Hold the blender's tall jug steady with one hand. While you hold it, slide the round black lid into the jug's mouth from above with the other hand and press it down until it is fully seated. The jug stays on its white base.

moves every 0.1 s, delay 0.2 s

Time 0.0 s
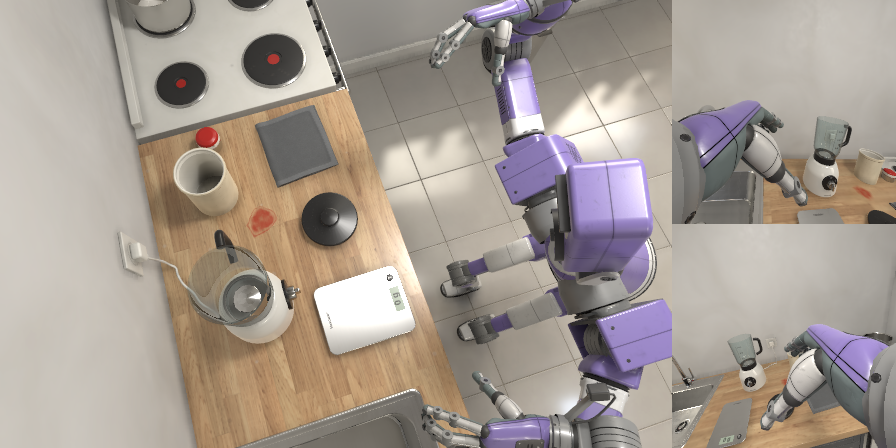C573 R556673376472565430404476516096t515488623i521606624m504606625r487607622e596720427 L543690238440560552580542544096t515512623i521394624m504394625r487393622e606737188

hold
R501498500 L500497500
R501491500e502492500 L501491500e500492501
R502483501e504484501 L502483501e500484502
R502476501500500501500e506477501 L502475501500500501500e500477502
R501474500e509475501 L501473500e499476503
R500476500e508476501 L500475500e500477503
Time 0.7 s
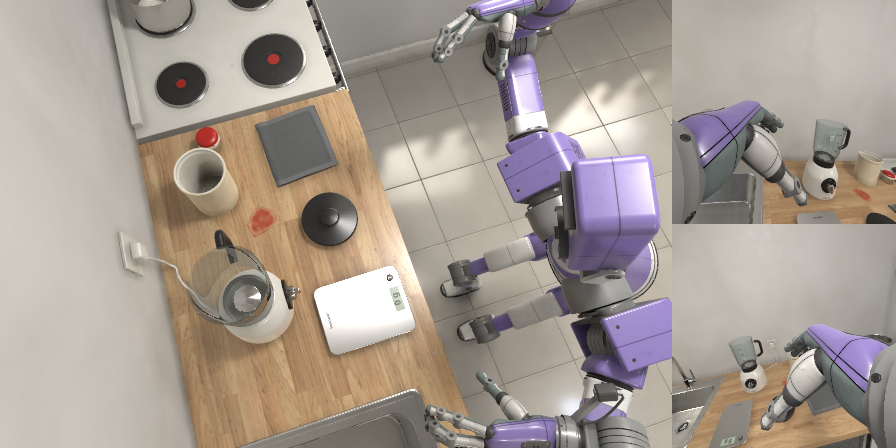C573 R556667376472565430404475516096t515488623i521606624m504606625r487607622e597716427 L543685238440560552580542544096t515512623i521394624m504394625r487393622e606734189

R501476500e506476501 L500476500e501477502
R500479500e503479501 L500479500e502479502
R500478500e504478501 L500478500e502479502
R499478500e505478501 L500478500e502479502
R499480500e505479501 L499480500e502481502
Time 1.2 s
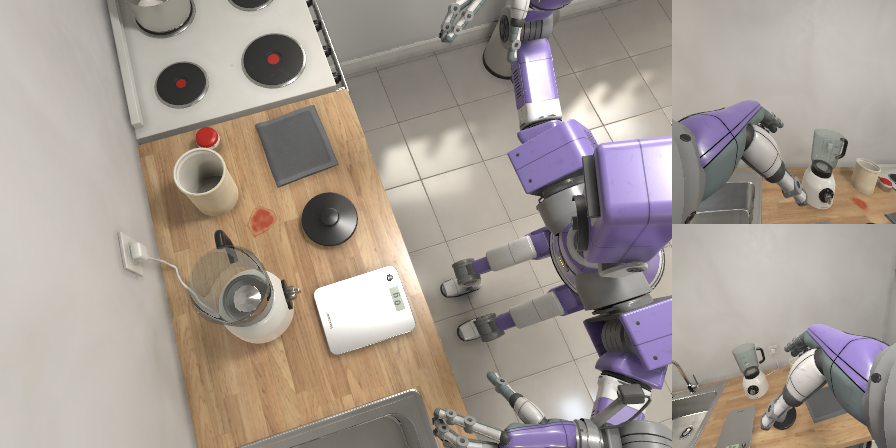C573 R557655376471565430404475516096t515488623i521606624m504606625r487607622e600703428 L544672238439560552579542544096t515512623i521394624m504394625r487393622e606722190

R498486499e502484502 L498487500e503486502
R497492499500500499500e497490502 L497494499500500499500e505492501
hold
hold
L500500500
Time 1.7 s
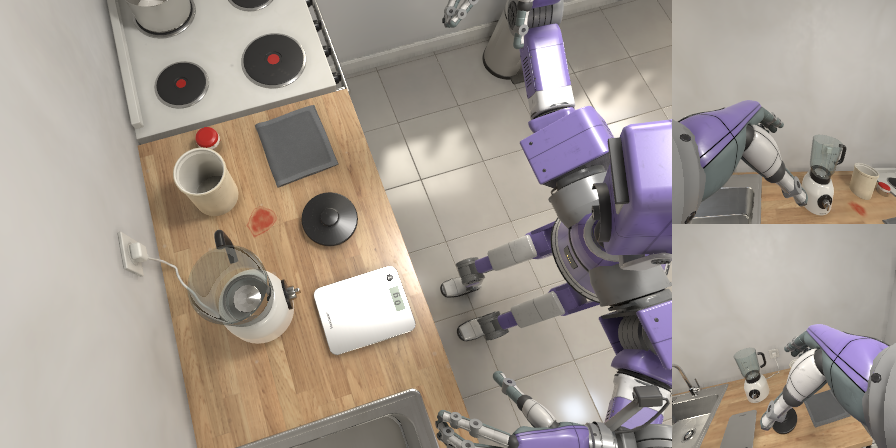C573 R556648376472565430404476516096t515488623i521606624m504606625r487607622e601694429 L543665238440560553580542544096t515512623i521394624m504394625r487393622e608713191

hold
Lr500501500
R494503498 L498504505t500494501i500506501m500506500r500506500
R485508494499500500500 L495510513501500500500t500489501i500511501m500512500r500512500
R472514490498500499500 L491518524t500489501i500512501m500512500r500512500
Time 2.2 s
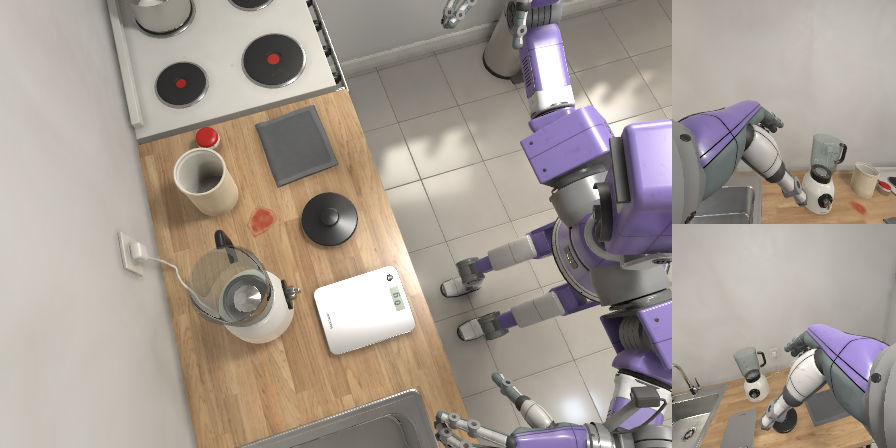C573 R556648376472565430404476516096t515488623i521606624m504606625r487607622e601694429 L543665238440560552580541544096t515512623i521395624m504394625r487394622e608713191

R461519487498500498500 L487525532502500500500t500488500i500512500m500512500r500512500
R456522485497500498500 L485530538503500500500t500488500i500511500m500512500r500512500
R453524483497500498500 L484533540504500499500t500488500i500511500m500512500r500512500
R453524483496499498500 L484533541505500499500t500498500i500500499m500501500r500506500
R452525483496499498500 L484533541505499499500t500488500i500505500m500502500r500505500
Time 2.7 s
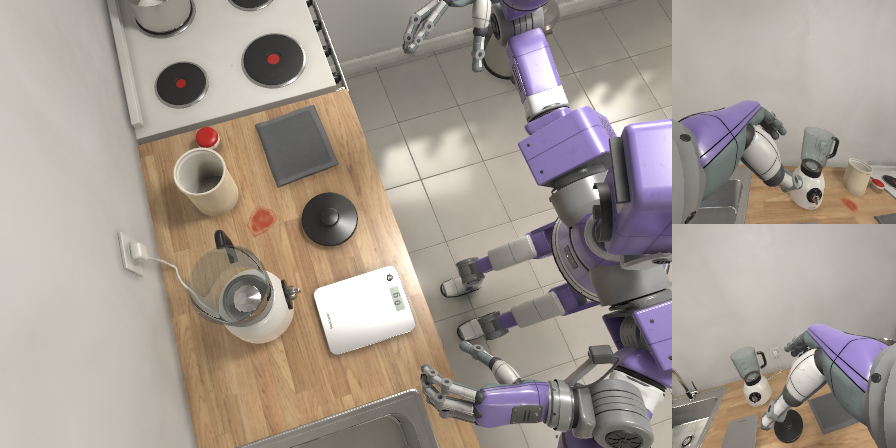C573 R539656369474563427404479516096t515488623i521606624m504606625r487607622e594699428 L537677252440559554580540545065t515493624i521414626m504413625r488413622e603719194

R452525483495500497500 L484533541505499499500t500499500i500503500m500503500
R452525483495500497500 L484533540505500499500t500496500i500505500r500503500
R453524483495500497500 L484533539505500500500i500503500m500505500
R453524483495500497500 L484534540505500500500t501487498i500507499
R452524483495500497500 L484535541505500499500t500499500i500501500
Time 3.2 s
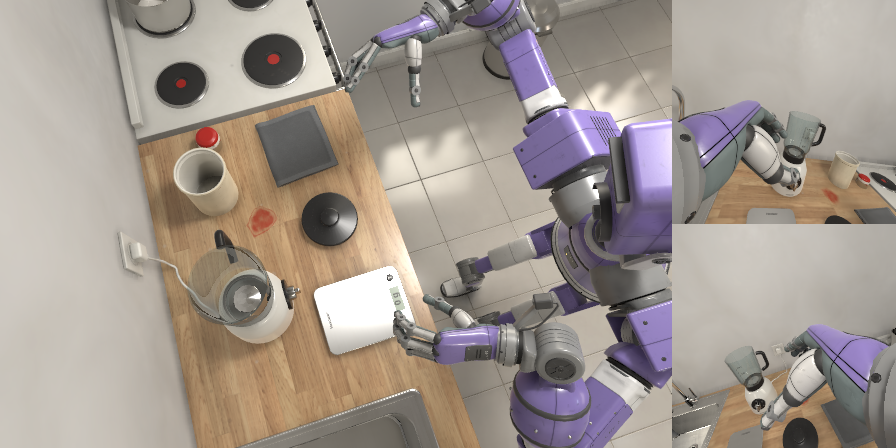C573 R514669360478559422402485516096t515488623i521606624m504606625r487607622e590700427 L529694273441554559580534549052t515486625i521420625m504419625r488420622e592729204

R453524483495500497500 L484534539506499499500t500492499i500505500m500503499e487523528
R452524482495500498500 L483534539506499499500t499506501i500497501m500501500
R453524481495500498500 L483534539505500499500i500498500m500499500
R453524481495500498500 L484535538505500499500m500499500
R453524481495500497500 L484535538505500500500m500499500e496524530
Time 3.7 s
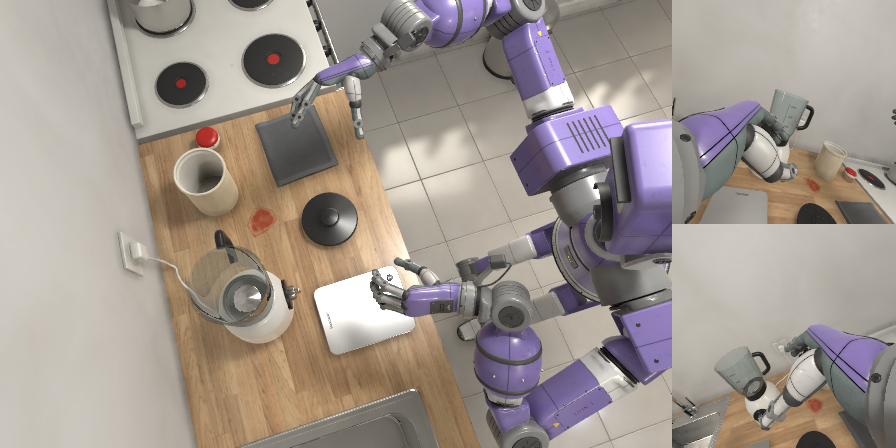C573 R490682351483554418402492516096t515488623i521606624m504606625r487607622e586685422 L520711294441549564580528553043t515481624i521423626m504422625r488420622e584742218

R452524481496500498500 L483535539505499500500e498522530
R452524480496500498500 L483536539505499499500e499520531
R452524479496500498500 L483536538505500499500e501520531
R454525478497501498500 L483537537504500500500e502519530
R456524476498501499500 L483536536504500500500e502516531
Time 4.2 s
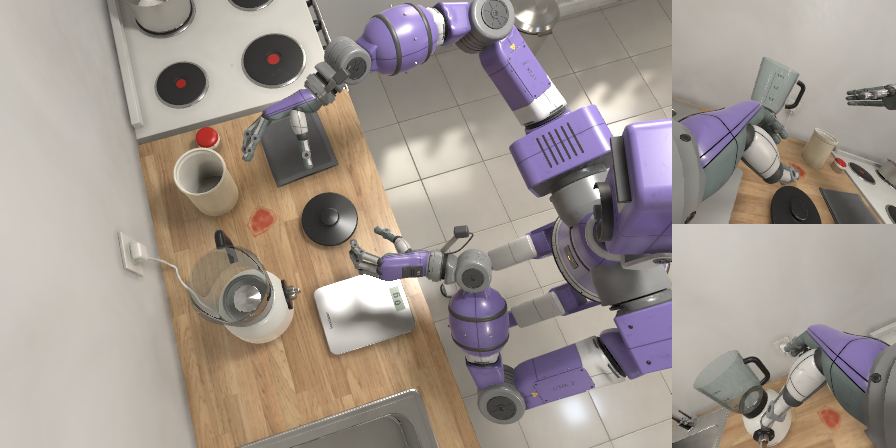C573 R466695341486549414401498515096t515488623i521606624m504606625r487607622e568681409 L512729315441544567580522556049t515485625i521421625m504421625r488420622e582754235

R459523475 L483536535503500500500e502513530
R467521477 L483538533502500500500e501509527
R477516480499500501500 L482538531e494498521
R489507487 L485532523e490489511
R496502494 L489524513e490487505
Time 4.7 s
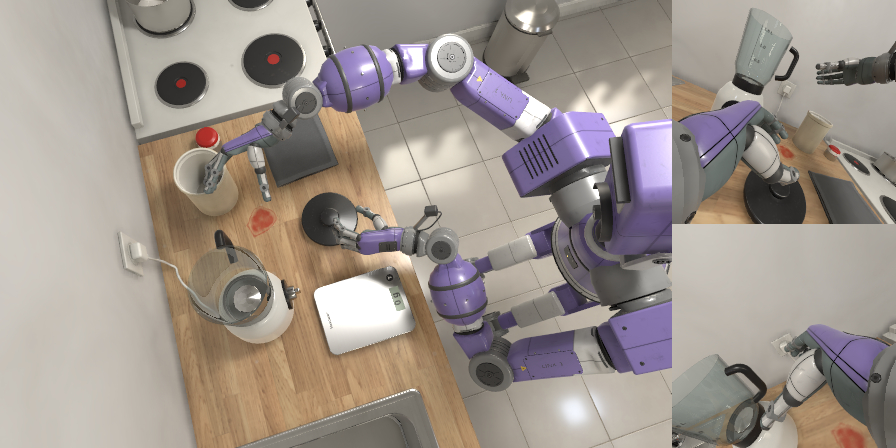C573 R446707330487548413401500515096t515488623i521606624m504606625r487607622e549688391 L502748333441541570580519557049t515485625i521421625m504421625r488420622e583761250

L493514506e493491501
R500500500 Le496496500
L499501500500500499500
hold
Li500498500m500498500r500497500
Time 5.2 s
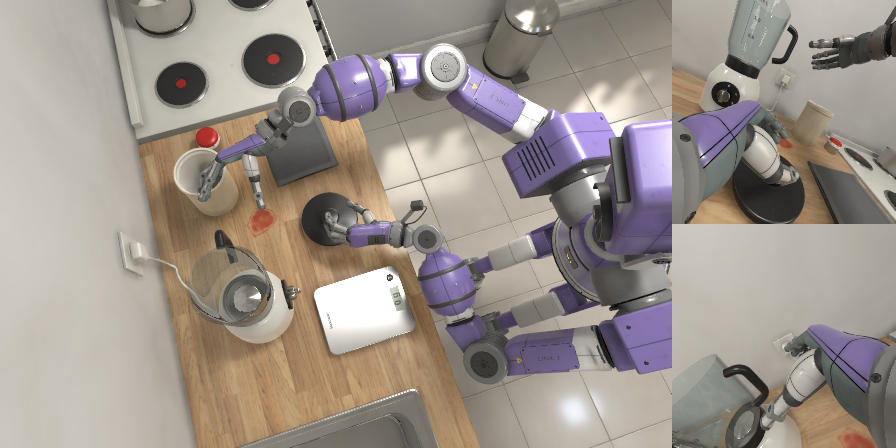C573 R444708327486547413401499515096t515488623i521606624m504606625r487607622e547690387 L498757339441541570580519557049t515485625i521421625m504421625r488420622e579757253

Li500487500m500487500r500484500
Li500489500
Li500491500r499484499
Li500495501r499484497
Lr499484496
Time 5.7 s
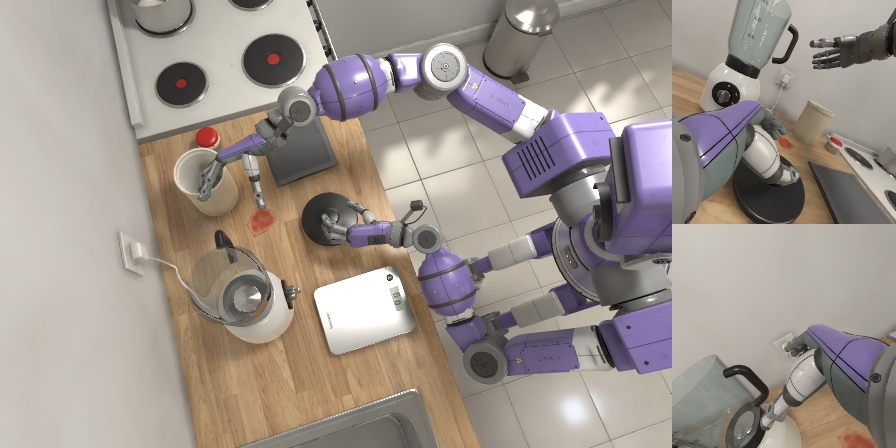C573 R444708328486547413401499515096t515488623i521606624m504606625r487607622e547690387 L498757338441541570580518557060t515485625i521411625m504410625r488406622e579757253

Li500496500r499485495
Li500494499r499485494
Li500494499r499487494
Lr499490496
Lr499493497
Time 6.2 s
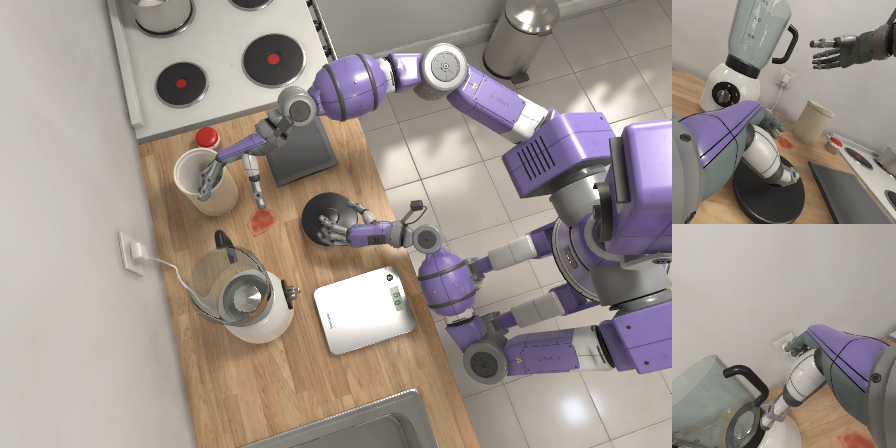C573 R444708328486547413401499515096t515488623i521606624m504606625r487607622e547690387 L498757338441541570580518557065t515486625i521403626m504408625r486382615e579757253

Lr499495498
Lr499495498
Lr500496498
R499503495t500506501i500494501m500494500r500494500 L497506502r500496498e498497502
R498506488t500511501i500489501m500488500r500488500 L491515506r500496498e495494505
R496510480t500511501i500488501m500488500r500488500 L488524507e493491507
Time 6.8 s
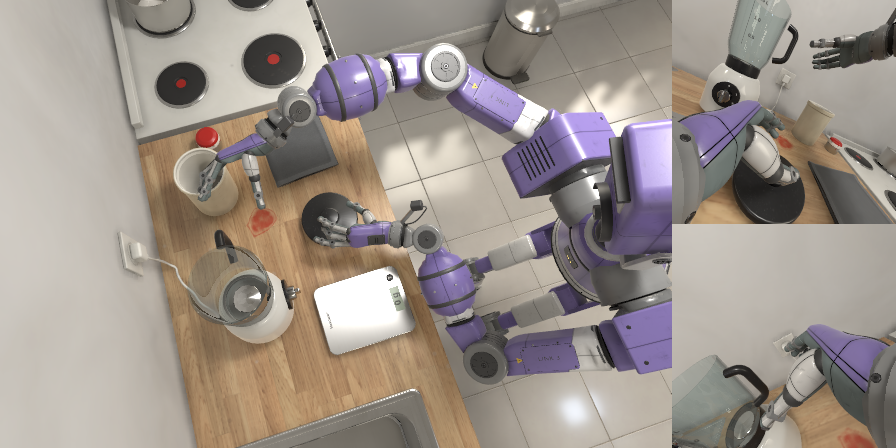C573 R444708327486547413401499515096t515488623i521606624m504606625r487607622e547690387 L498757338441541570580518557066t515485625i521400625m504408625r484370610e579757253

R495514474t500512500i500488500m500488500r500488500 L490530505e495494507
R495513472t500512500i500489500m500488500r500488500 L494527502e499499506
R496511473t500512500i500489500m500488500r500488500 L498521501e503505505
R496507478t500513500i500489500m500488500r500488500 L500513501e503505503
R497505483t500511500i500488500m500488500r500488500 Le501502502
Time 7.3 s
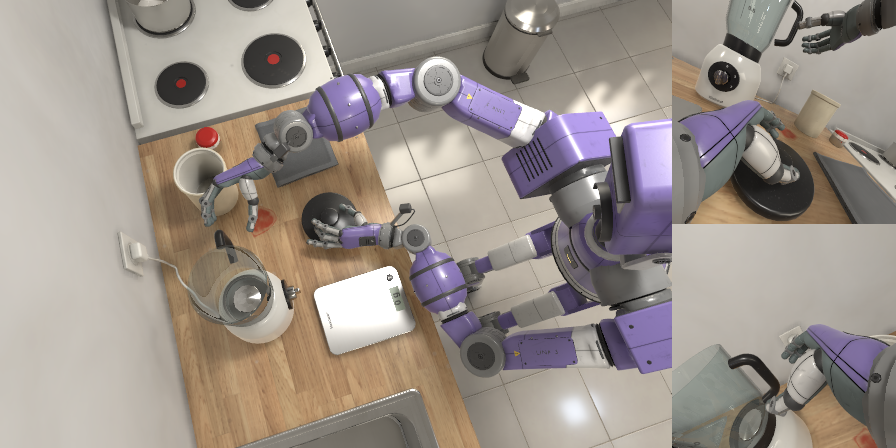C573 R442714316486547413401499515065t515506624i521586626m504587625r488587622e543692381 L494770341441541570580518557066t515485625i521400625m504408625r484366608e577755256

R498503490t500510500i500488500m500488500r500488500
Rt500509500i500487500m500488500r500488500
Rt500509500i500487500m500488500r500488500
Rt500510500i500494500m500489500r500492500
Rt500510500i500494500m500494500r500494500
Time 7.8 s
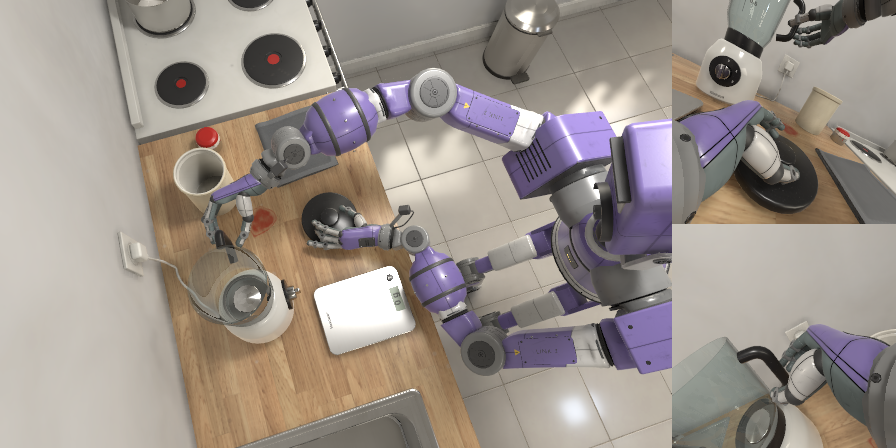C573 R441716310486547413401499515031t515522624i521568626m504569625r488569622e541693376 L494772341441541570580518557066t515485625i521400625m504408625r484366608e578756257

Rt500501499i500497499m500500499r500494500
Rt501508497i500492497m500498498
Rt502516493i499488495m500495497 Lm500512500
Rt503525490i499484494m500493497 Lm499510502
R500499500t503528488i499482493m500492497 Lm499510501
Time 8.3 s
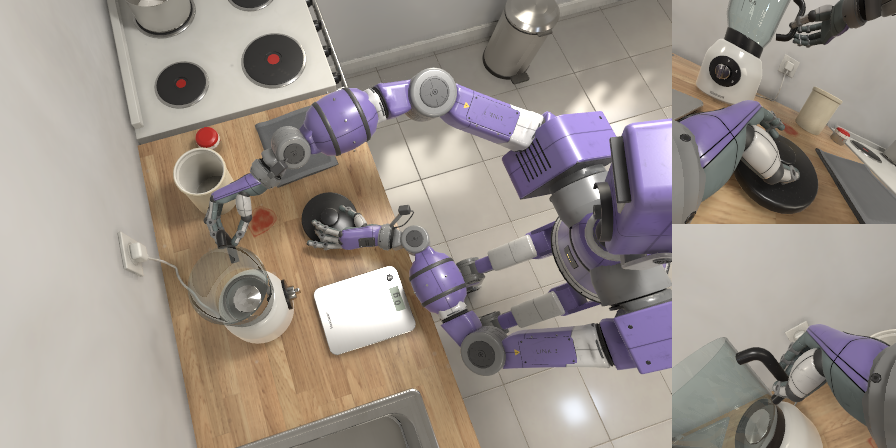C573 R441716310486547413401499515015t515531623i521560625m504561624r488558622e541693376 L494772341441541570580518557066t515485625i521400625m504409625r484366608e578756257

Rt503528488i499481492 Lm500510501
Rt504529487i499478491m501489496r500497500 Lm500511500
Rt504528488r500496500 L500500500m501511499
Rt504526489i500480493m501490497 Lm500512499
Rt504524490i501482493m501492497 Lm501512498
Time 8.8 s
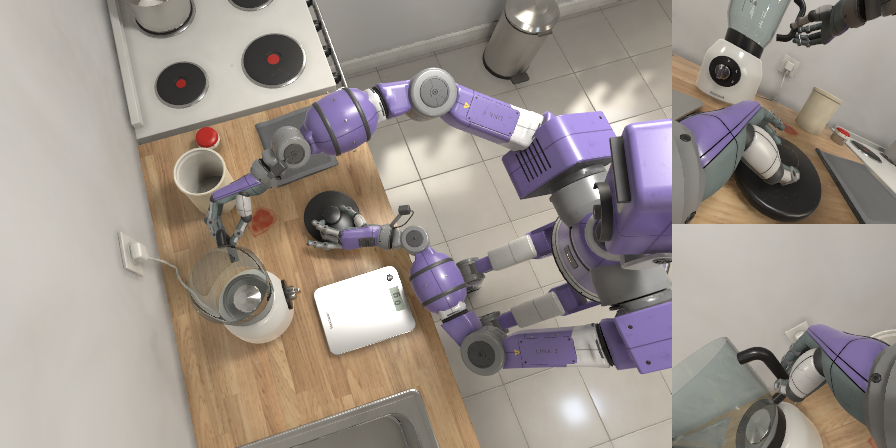C573 R441716310486547413401499515012t515533623i519559625m504560624r488556622e541693376 L494772341441541570580518557059t515487625i521400625m503425627r484366608e578756257

Rt503521492i501484494 Lm500513497
Rt503518494i501486495m500494498 Lm501514495
Rt502515495i500488496 Lm500515494
Rt501513496i500489496m500495498 Lm501515494
Rt501511497i500490497
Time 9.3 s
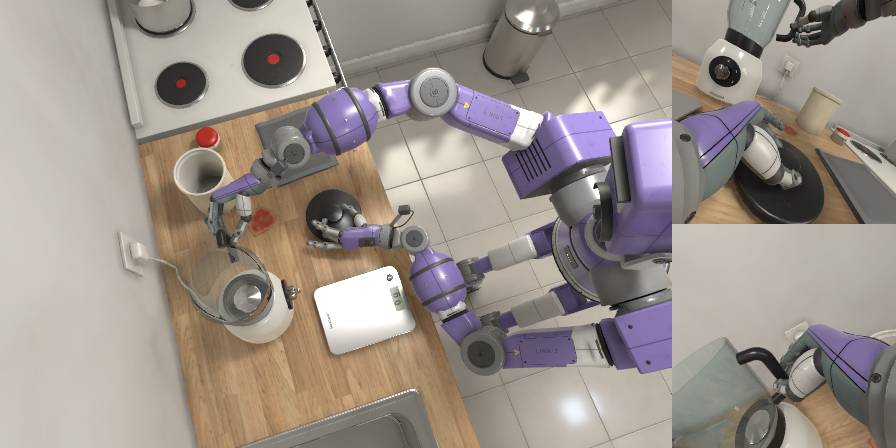C573 R441716310486547413401499515012t515532623i521559625m504560625r488554622e541693376 L494772341441541570580518557061t516492625i521400625m504432626r484366608e578756257

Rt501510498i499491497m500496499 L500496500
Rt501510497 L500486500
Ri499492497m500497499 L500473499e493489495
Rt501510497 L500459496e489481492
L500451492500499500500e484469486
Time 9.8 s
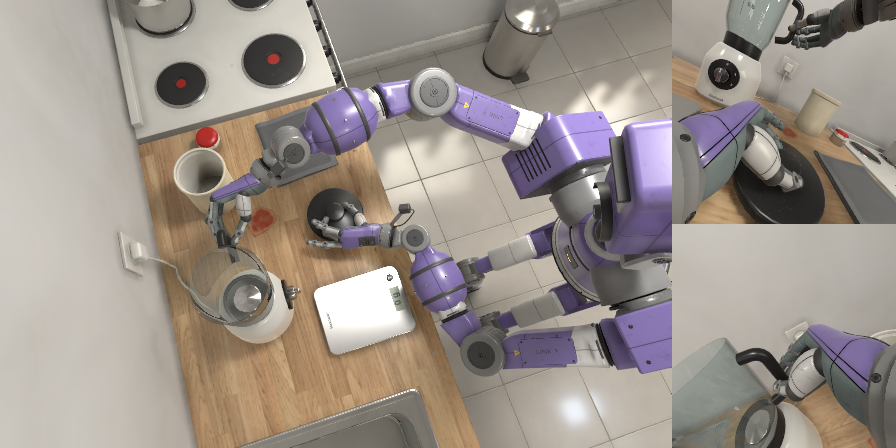C573 R441716310486547413401499515013t515531624i521559626m504560625r488554622e541693376 L494767341441541570580518557062t516495625i521400625m504436625r484366608e577754256

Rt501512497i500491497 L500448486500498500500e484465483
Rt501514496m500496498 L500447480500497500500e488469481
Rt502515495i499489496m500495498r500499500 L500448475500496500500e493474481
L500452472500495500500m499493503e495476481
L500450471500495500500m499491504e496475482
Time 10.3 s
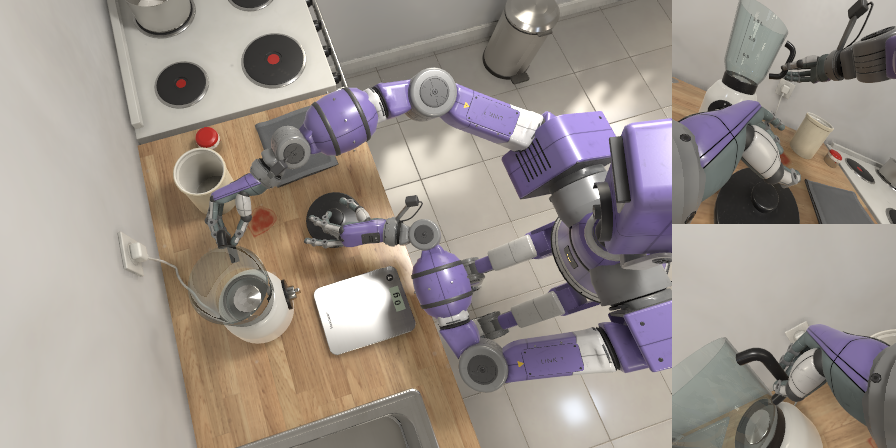C573 R441716310486547413401499515013t515532624i521559625m504559625r488554622e541693376 L494741333438541567578518560048t515487625i521400625m505446621r484366608e570739247

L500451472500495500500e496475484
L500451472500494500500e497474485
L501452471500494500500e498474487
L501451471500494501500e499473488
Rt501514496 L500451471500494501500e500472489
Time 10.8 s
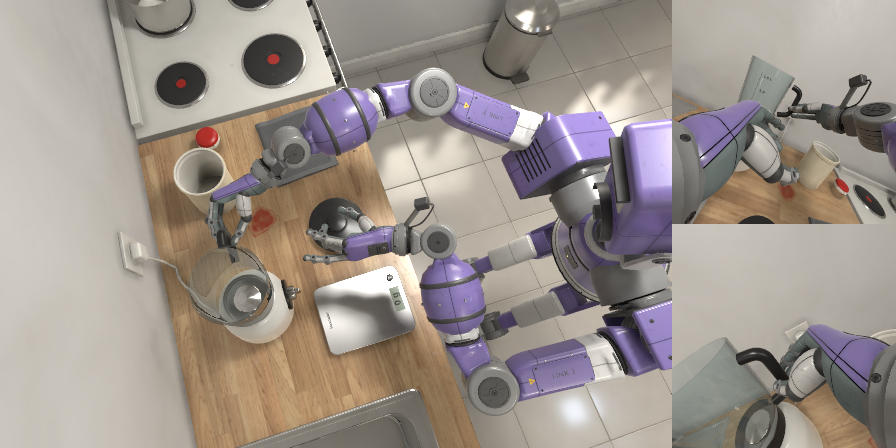C573 R441716310486547413401499515012t515532623i520559625m503559625r488553622e541693376 L494716318432541561571518567052t515486625i521400625m504437625r484366608e569726239

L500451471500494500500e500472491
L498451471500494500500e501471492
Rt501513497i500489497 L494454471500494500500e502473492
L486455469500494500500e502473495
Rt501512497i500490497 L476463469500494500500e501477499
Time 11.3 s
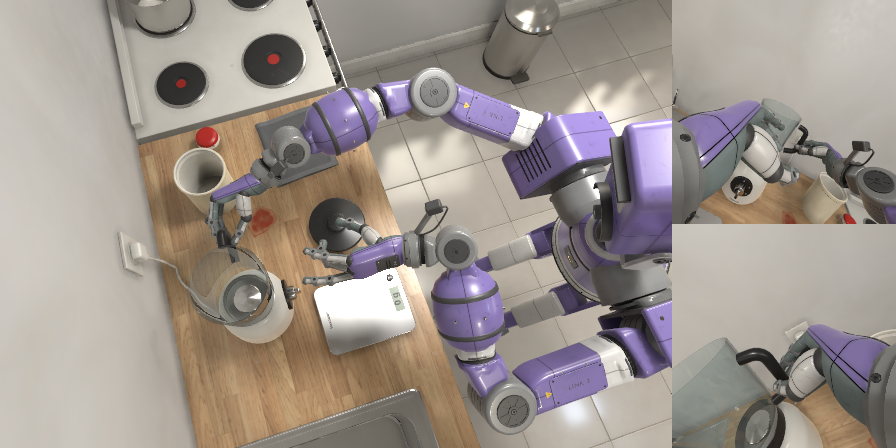C573 R441716310486547413401499515013t515531624i520559625m503559625r488553622e541693376 L493693304426541554565519574052t515486625i521400625m504437625r484366608e569714235

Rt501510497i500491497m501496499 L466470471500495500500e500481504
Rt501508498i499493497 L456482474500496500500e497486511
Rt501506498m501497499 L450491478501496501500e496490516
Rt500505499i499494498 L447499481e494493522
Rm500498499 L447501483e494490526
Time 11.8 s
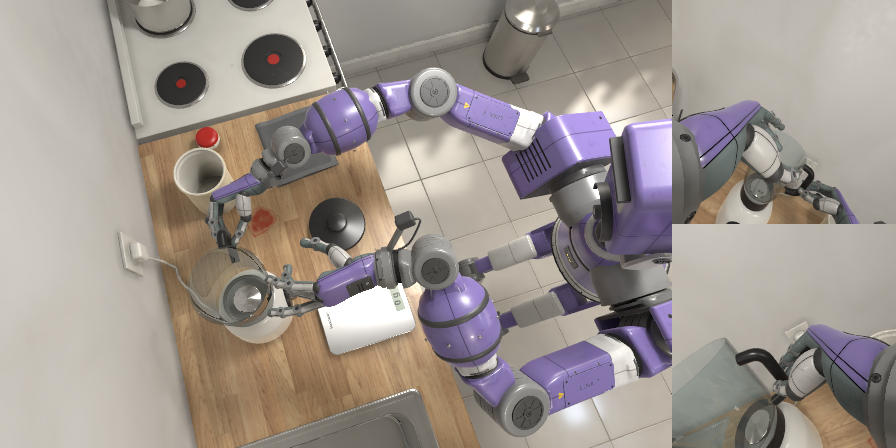C573 R441716310486547413401499515013t515531624i521558626m504559625r488553622e541693376 L477678290422541548558518579052t515486625i521400625m504437625r484366608e569703235

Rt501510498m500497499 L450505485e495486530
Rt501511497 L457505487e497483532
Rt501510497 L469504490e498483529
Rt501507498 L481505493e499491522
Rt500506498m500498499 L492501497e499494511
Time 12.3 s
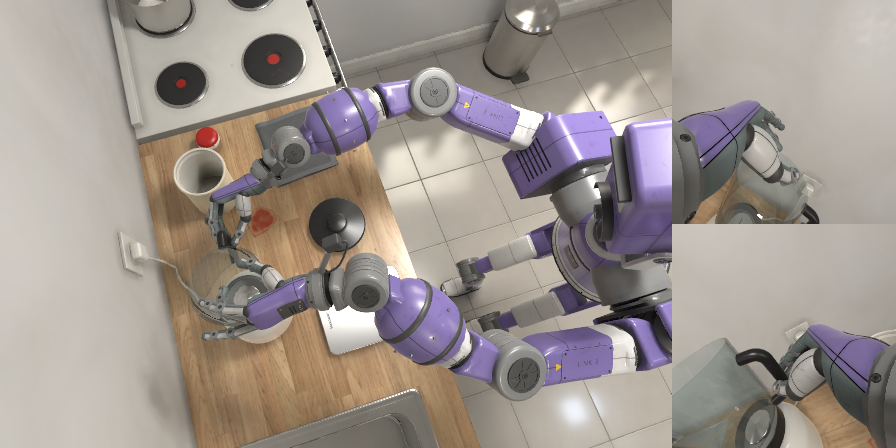C573 R441716310486547413401499515013t515531624i521558626m504559625r488553622e541692376 L452679281422541547557518580052t515486625i521400625m504437625r484366608e567696249

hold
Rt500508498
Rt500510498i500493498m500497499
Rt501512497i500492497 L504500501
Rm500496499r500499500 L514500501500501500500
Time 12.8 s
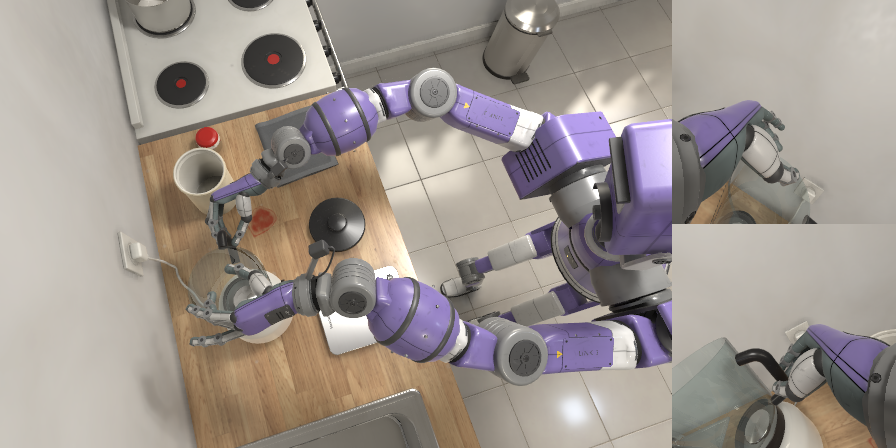C573 R441716310486547413401499515014t515530624i521558626m504559625r488553622e541693376 L448680280421540547557518580052t515486625i521400625m504437625r484366608e566693255

Rt500510498 L528500500500503500500e506506455
Rt500509498i499493498m500497499 L541501500500505500500e510508446
Rt500508498 L550504502500506499500e515510446
Rt500507498i500494498 L554507505499508499500e517513450
Rt500506498i500495498m500498499 L554506507500509500500e518509458
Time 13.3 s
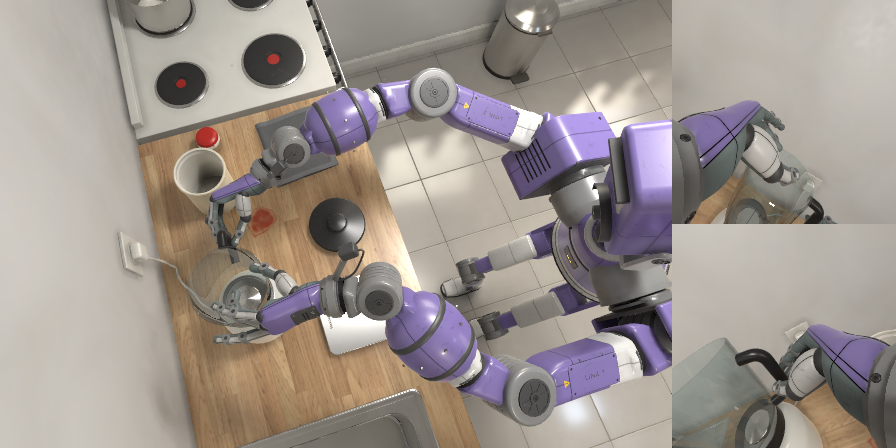C573 R441716310486547413401499515013t515530624i521558626m504558625r488552622e541693376 L461680281423540550560518578052t515486625i521400625m504437625r484366608e569695240

Rt500505499 L551515509500510499500e517513464
L549514513500511500500e517512469
Rt501508498 L546525516500511499500e514517475
Rt500510498i500495499 L541525521500511499500
L535533525500512499500
